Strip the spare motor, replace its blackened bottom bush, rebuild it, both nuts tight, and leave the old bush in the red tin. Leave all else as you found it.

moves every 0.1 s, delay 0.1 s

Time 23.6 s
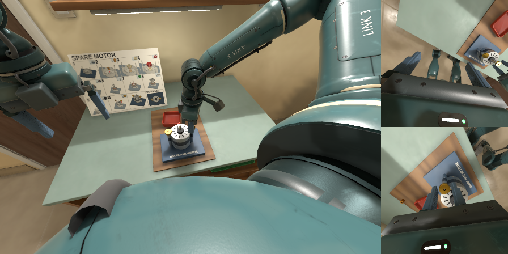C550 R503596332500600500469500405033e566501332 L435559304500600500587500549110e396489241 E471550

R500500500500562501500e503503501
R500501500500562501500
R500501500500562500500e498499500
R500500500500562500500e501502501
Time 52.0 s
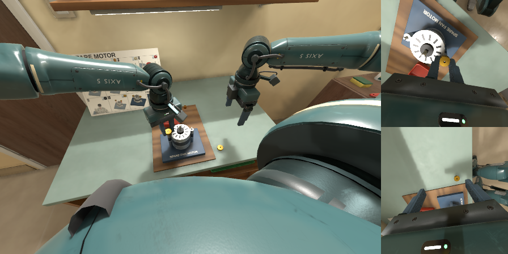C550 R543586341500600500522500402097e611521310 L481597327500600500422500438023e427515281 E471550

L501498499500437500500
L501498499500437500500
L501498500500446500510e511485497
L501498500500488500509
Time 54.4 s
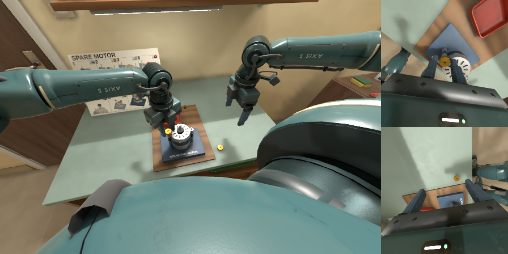C550 R543586341500600500522500402097e611521310 L481596327500600500579500561032e422527282 E471550

L500500499500562500500
L500500500500562500500
L500500500500559500500
L500500500500538500500
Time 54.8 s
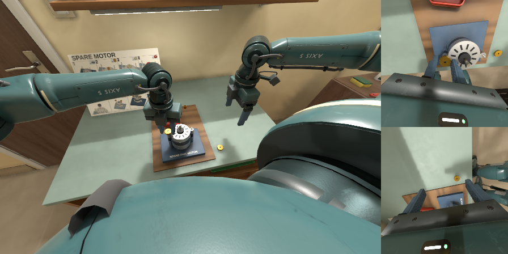C550 R543586341500600500522500402097e611521310 L481596327500600500597500477032e421530282 E471550

hold
hold
L500500500500500500500
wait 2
L500500500500475500485
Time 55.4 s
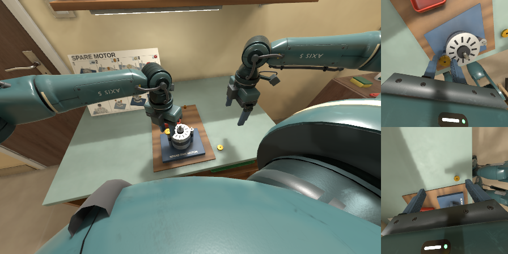C550 R543586341500600500522500402097e611521310 L481596327500600500589500455032e421530282 E471550

L500500500500450500500e503495501
L500500500500438500500
L499500501500437501500
L499500501500437501500
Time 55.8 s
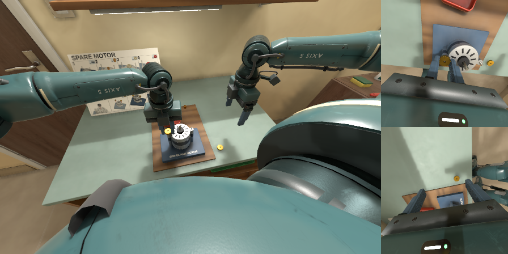C550 R543586341500600500522500402097e611521310 L482596327500600500599500510025e421529282 E471550

L499500501501438500500
L499500501501438500490e501491499
L498500500500437500500
L498500500500437500500
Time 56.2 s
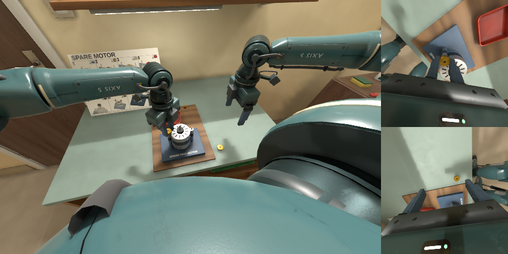C550 R543586341500600500522500402097e611521310 L482596327500600500554500584024e422526282 E471550

L498500500500438501500
L498499500500438501500
L498499500500437501500
L498499499500437500500
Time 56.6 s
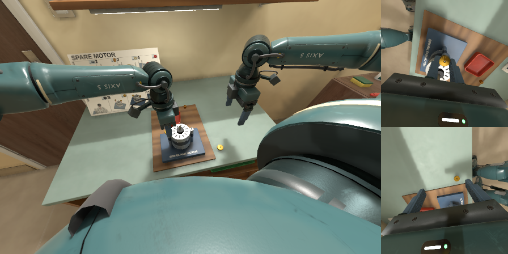C550 R543586341500600500522500402097e611521310 L482596327500600500457501590024e423524282 E471550

L498499499500437500500e503488499
L499499499500438501500
L499499499500438501500
L499499499500437500500
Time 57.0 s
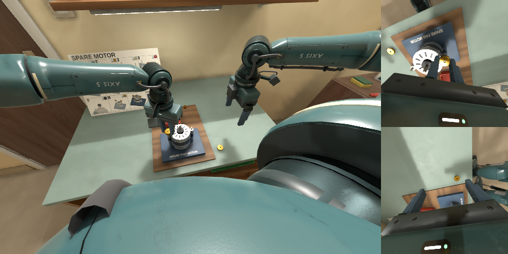C550 R543586341500600500522500402097e611521310 L482596327501600500403501523024e425520281 E471550

L500499499500438500500
L500499499500438500500
L500499499500437500500e508486498
L501498499500438500500
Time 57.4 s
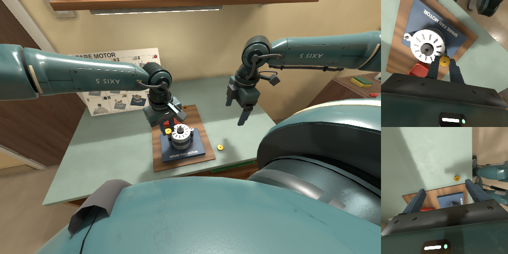C550 R543586341500600500522500402097e611521310 L481596327500600501415501447024e426516281 E471550

L501498499500438500500
L501498499500438499500
L501498500500446499510
L501498500500488500508
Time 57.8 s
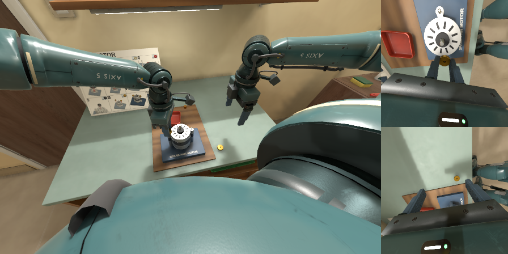C550 R543586341500600500522500402097e611521310 L481596327500600500499500400024e430510280 E471550

L500499500500533500500
L499501500500557500500
L500501500500562500500
L500501500500562500500
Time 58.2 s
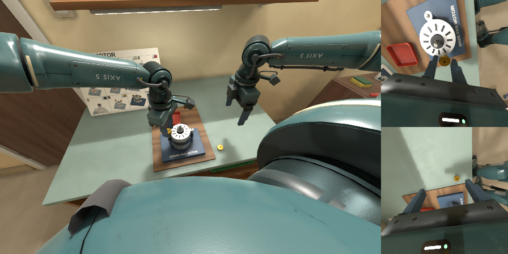C550 R543586341500600500522500402097e611521310 L482596327500600500456500410032e429512280 E471550

L500501500500562500500
L499501500500562500500
L500501500500563500500
L500501500500563501500e497508501
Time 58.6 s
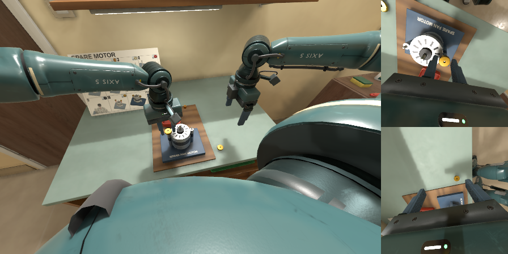C550 R543586341500600500522500402097e611521310 L481596327501600500402501479032e426517281 E471550

L500501500500562501500
L500500499500562500500
L500500500500562500500
L500501500500562500500
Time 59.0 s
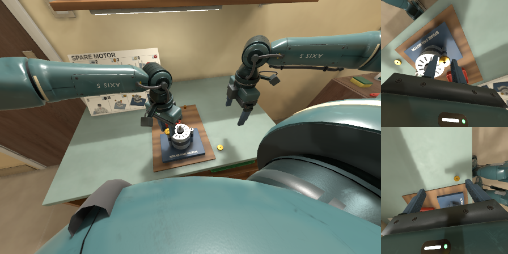C550 R543586341500600500522500402097e611521310 L482596327500600500423500563032e424521282 E471550

L500501500499562500500
L499501500499562500500
L499500500500563500500
L500501500500562500500
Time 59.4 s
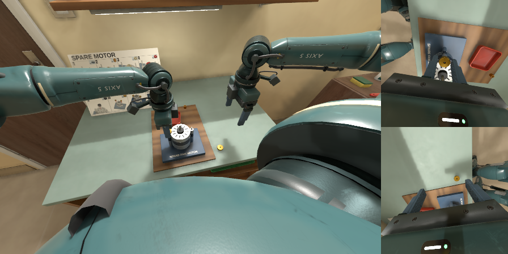C550 R543586341500600500522500402097e611521310 L481596327500600500501500600032e423525282 E471550

L501500500500562500500e499504500
L500500500500563500500
L500500500500563500500
L500501500499562500500
